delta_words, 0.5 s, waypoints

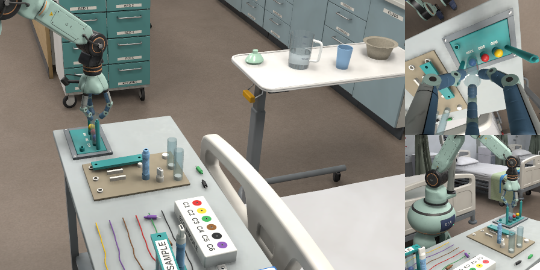R -311 891 1678, 0 100 0, 50 0 87, 26, tips 0 -21 146, 18 10 146, -18 10 146. Base. Camera 1018, 2 49 87, 100 -5 0

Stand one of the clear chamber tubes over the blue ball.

R down 8 tipaway 0 open 7t500495500i504502500m496502500 B500500500
